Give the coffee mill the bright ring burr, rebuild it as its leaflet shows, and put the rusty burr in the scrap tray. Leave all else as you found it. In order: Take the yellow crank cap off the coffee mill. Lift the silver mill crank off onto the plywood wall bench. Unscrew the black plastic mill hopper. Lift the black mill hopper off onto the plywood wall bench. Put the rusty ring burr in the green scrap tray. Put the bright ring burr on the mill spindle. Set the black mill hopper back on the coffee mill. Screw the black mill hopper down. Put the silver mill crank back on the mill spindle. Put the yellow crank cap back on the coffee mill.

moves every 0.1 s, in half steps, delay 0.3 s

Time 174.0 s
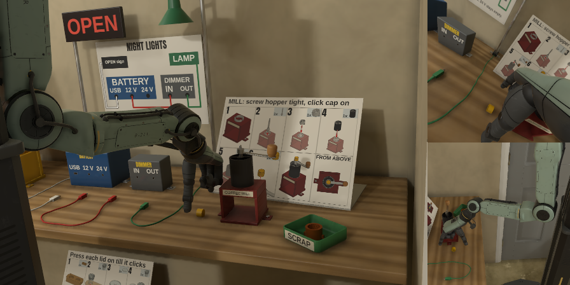C515 R479610531492600504543499590082t519488648i520625648m508552592r487549580e414534441

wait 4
Rt500506501i499493502
Rt500509501i499490502
Rt500512501i499487501
Rt500511500i500489500
Rt500511500i500490500
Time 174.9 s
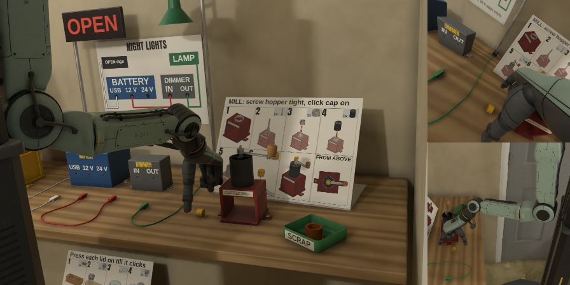C515 R479610531492600504543499590074t519493648i519619650m507552590r487549580e414534441

Rt500511500i500490500
Rt500511500i500489500
Rt500511500i500489500
Rt500510500i500489500
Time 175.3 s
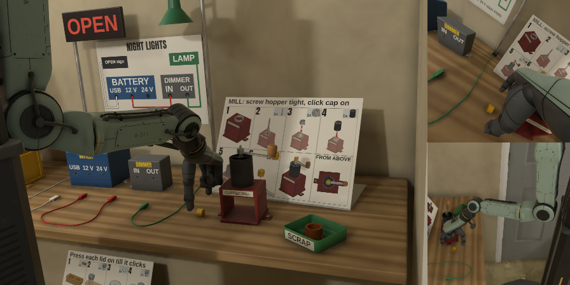C515 R479610531492600504543499590053t519507649i519605650m507552590r487549580e414534441

Rt500510500i500489500
Rt500509500i500495500
Rt500502500i500495500
Rt500502500
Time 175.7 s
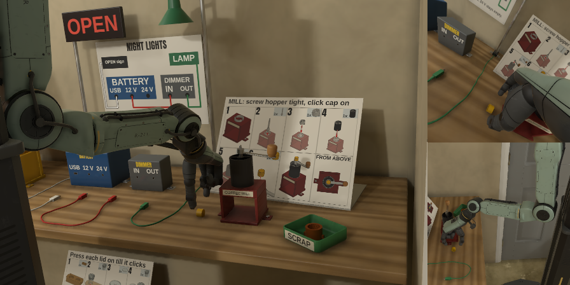C515 R479610531492600504543499590033t519519649i519591650m507552589r487549580e414534441

Ri500496500
Rt501510498i501489498m500500498r500500498
Rt500501500i500499500m501500500r500499500
Rt500500501m500500501r500500501
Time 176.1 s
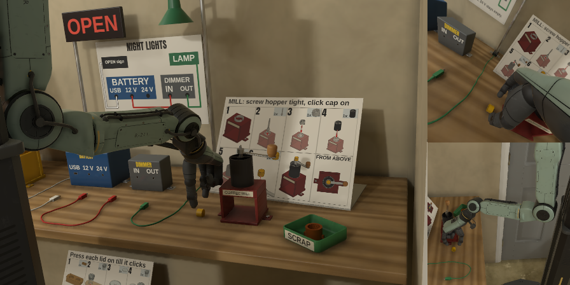C515 R479610531492600504543499590027t519524649i520587650m508552589r487549580e414534441

Rr500500501
Rt500499500
hold
hold
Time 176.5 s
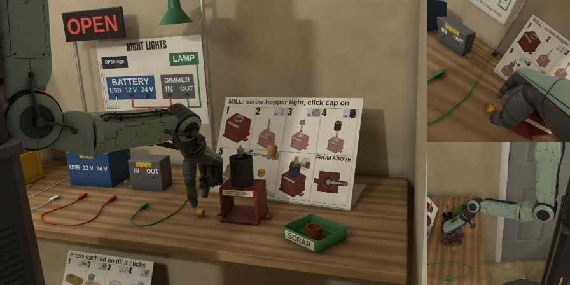C515 R479610531492600504543499590024t519526649i520586650m508552590r487548580e414534441

R500514500499498501500t500501500i500499500
R501528501t500502500
R501532501499498499500
R503528500
R500526500
R500522500
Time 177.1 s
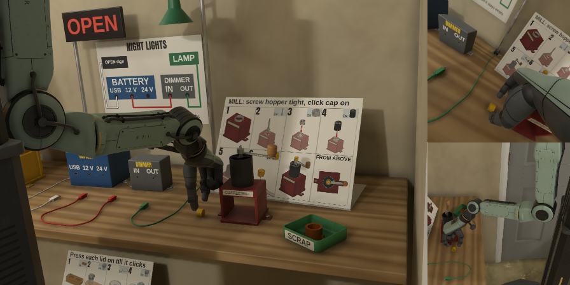C515 R479613531491600504542500591023t519526649i520586650m508552590r487548580e415535442

R499514499
hold
hold
hold
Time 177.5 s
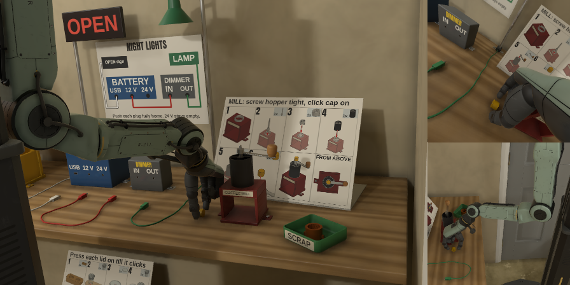C515 R479619531492600503542500591022t519527649i520585650m508552590r487548580e416535444

Rt500503500i500496500
Rt500505500i500494500
Ri500494500
Rt500504500i501494500
Rt500504500i501494500
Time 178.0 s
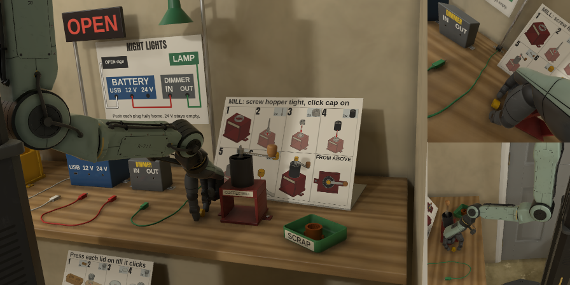C515 R479620531492600503542500591018t520530649i520583650m508552590r487548580e416535444

Rt500504500i501494500
Rt500504500i500494500
Rt500504500i500494500
Rt500501500i500498499
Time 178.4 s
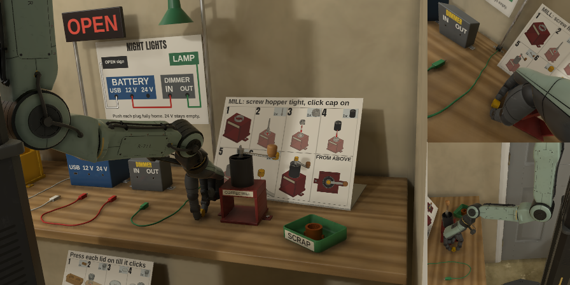C515 R479620531492600503542500591011t520534649i521576650m508552590r487548580e416535444

R500500500t500505499i501494498m500500498r500500499
Rt501510497i502489496m500500496r500500496
Rt501513496i502487496
R500490500i502488496m500500496r500500496
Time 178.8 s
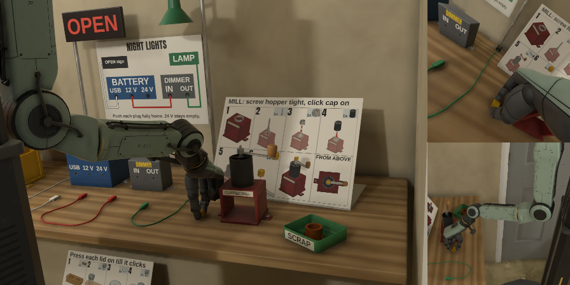C515 R479619531492600503542500591008t520535649i521573650m508552590r487548580e416535444

R500470500t501513496i502487496m500500496r500500497
R499466501497500494500r500500497
R496480501492500486500m500500496r500500497
R496492501487502477500m500500496r500501497
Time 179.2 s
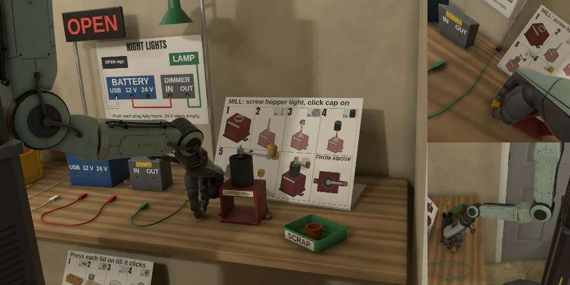C515 R479616531493600503542500591006t519537648i521572650m508553584r487548575e415535443

R494494503484502471500
R491494503484502468500t502513497m500500497r500501497
R491496503484502468500m500500497r500501497
R491496503484502468500
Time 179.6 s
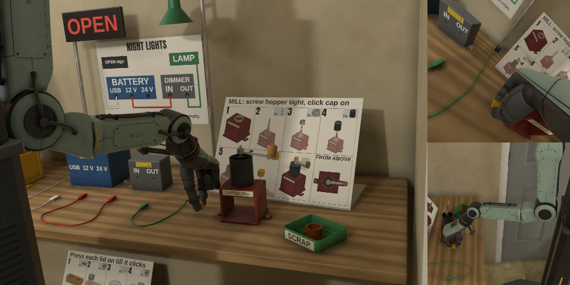C515 R479613530508599494543502590006t519537648i521572650m508553580r487549571e415534438

R490498501484502468500m500501498r500501498
R489498500484500468500
R489498500484500468500
R486502500484502468500
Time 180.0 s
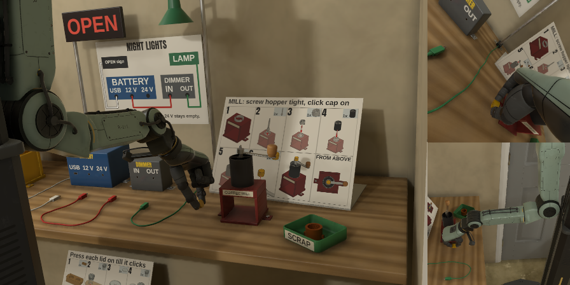C515 R478612530532593482545502589006t519537648i521572650m508553577r487550568e418534435

R484504498483502467500
R484506498483502467500
R484508498484502468500
R484510498485502470500
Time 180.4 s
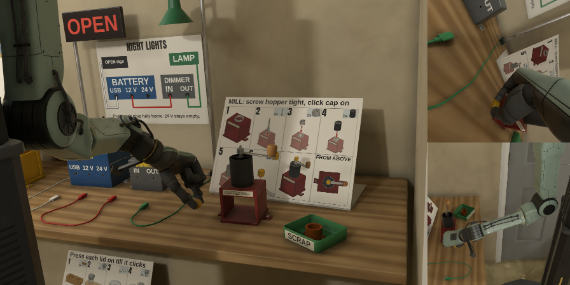C515 R476612530553580471546501589007t519537648i521572650m508554576r487551567e423534437

R487516498485502473500
R492520500488502478500
R496520501492500488500
R497522500496500496500
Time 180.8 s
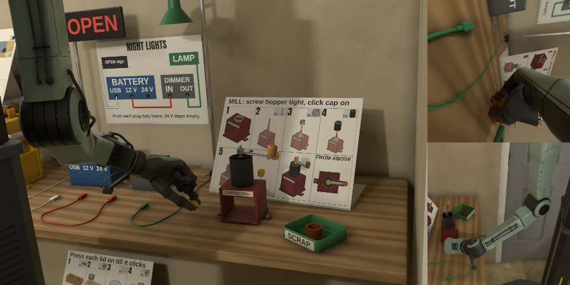C515 R473614529569562462548500588007t519537648i521572650m508554576r487551567e426535446

R499524499
R500520500
hold
hold
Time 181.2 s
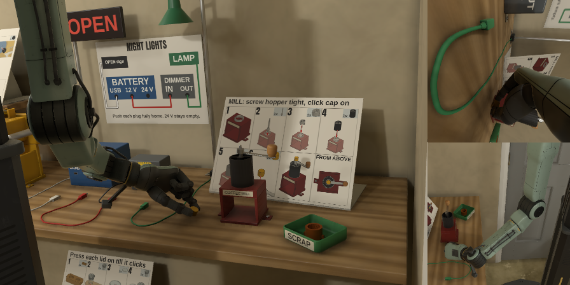C515 R473618529573556460548500588007t519537648i521572650m508554576r487551567e425536452

hold
R504488504
R508480514
R516486532
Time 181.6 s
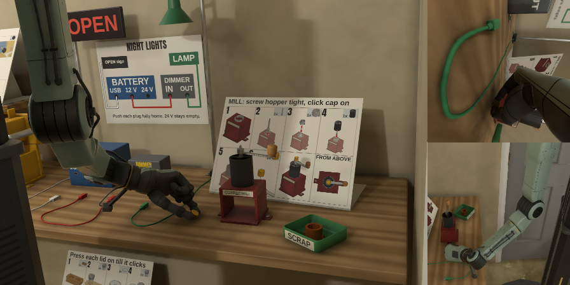C515 R473619529573556460548500588007t519537648i521572650m508554576r487551567e425536453

R524496546
R520504542
R513508526
R505512511
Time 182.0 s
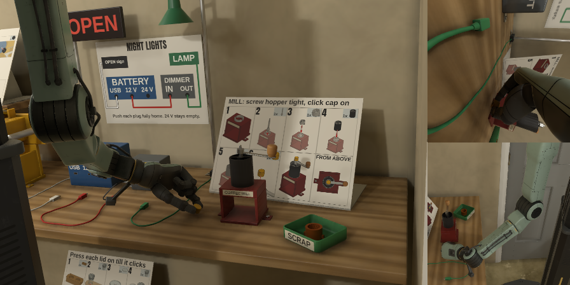C515 R476617535573556460548500588007t519537648i521572650m508554576r487551567e425535457

R501512504
R501508499
R500504500
hold
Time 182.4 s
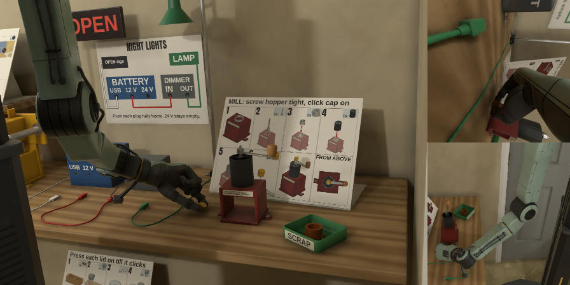C515 R478619539573556460548501588007t519537648i521572650m508554576r487551567e425535463

hold
Rt502510497i501491497r500501500
Rt501503499i501497499
Rt500499500i500501500r500499500
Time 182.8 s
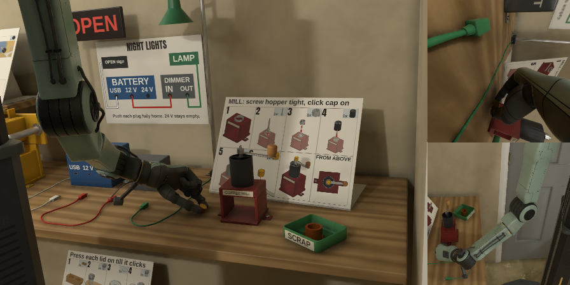C515 R478620539573556460548500588007t519537648i521572650m508554576r487551567e425535463

Rr500499500
Rt500499500i500501500
hold
Rt500497500i500503500
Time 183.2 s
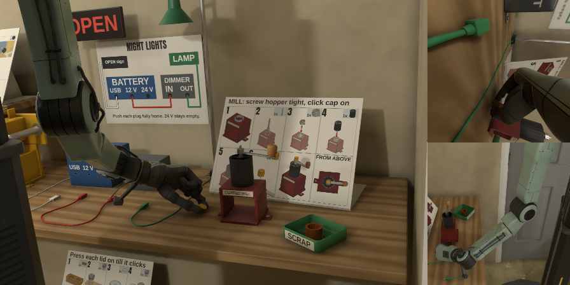C515 R478620539573556460548500588009t520535649i521573650m508554576r487551567e425535463

Rt500494500i499508500m500499503r500499504
Rt500491500i498511500m500497505r500499506
Rt500490500i498512500m500499508r500500508
Rt500494500m500500505r500499507
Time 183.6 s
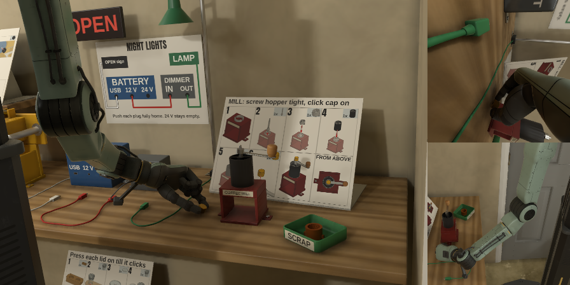C515 R478620539573556460548500588012t519533649i522575650m508554576r487550567e425535463

Rm500500503r500499506
Rm500500503
hold
R500496500m500500503r500500501
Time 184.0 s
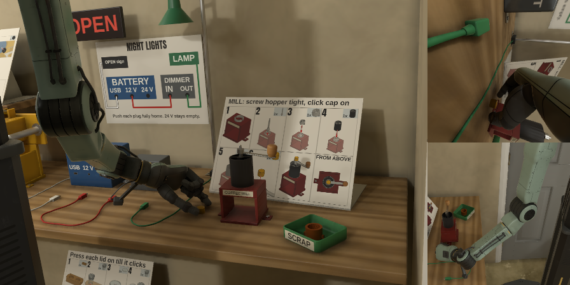C515 R478620539573556460548500588027t519524649i519589650m508552584r487549577e425535463

R500480500m500500503
R501466499501500501500
R502472496505500511500m500501502
R503484497509498521500
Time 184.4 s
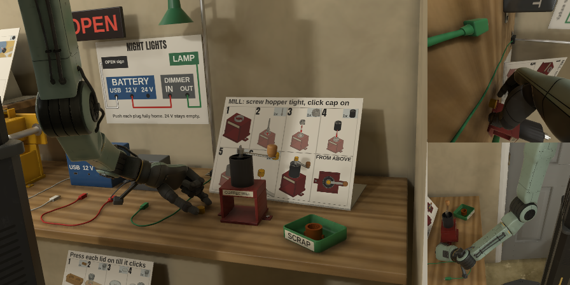C515 R478618539573556460548500588028t519523649i519589650m508551587r487549579e425535461

R503492497512496527500
R504492499515496530500
R504490499516498532500
R504490496516498532500
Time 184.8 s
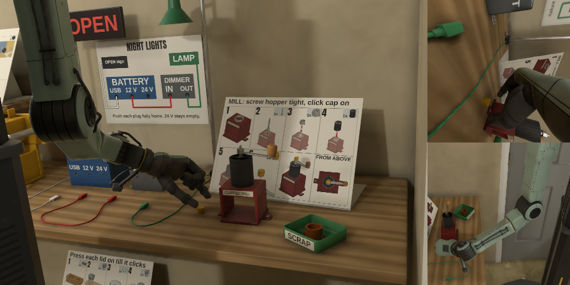C515 R478614538564568465547502588028t519523649i519589650m508552589r487549579e425536452

R504490496516496532500
R506490497518496530500
R504492499518496530500
R504494496516496532500
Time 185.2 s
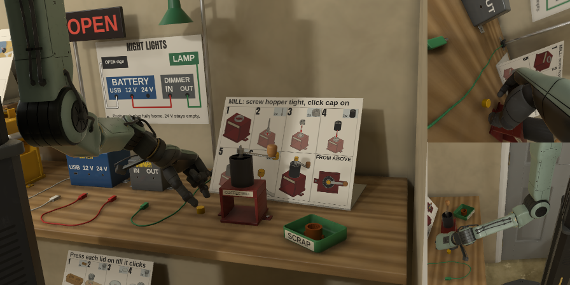C515 R478613538548584474544503590028t519523649i519589650m508552589r487549580e424535445

R506492497515498533500
R506492497515498533500
R504494499516496532500
R504494499516496529500
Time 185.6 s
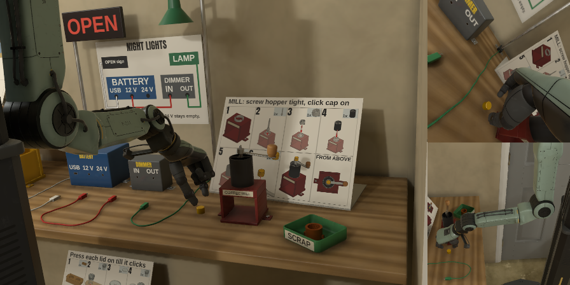C515 R478611538527595486541502591028t519523649i519589650m508552589r487549580e421535441

R504496499512498522500
R501498499507500516500
R500498500503500509500
hold
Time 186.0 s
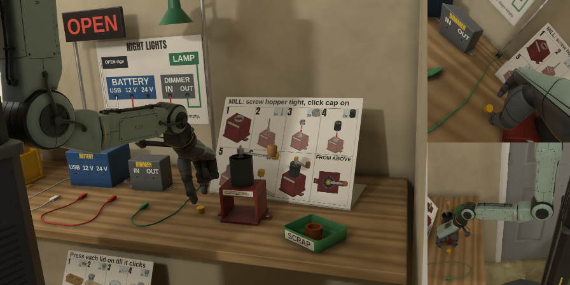C515 R478610538504600498538500592028t519523649i519589650m508552589r487549580e418535443

hold
hold
hold
hold
hold
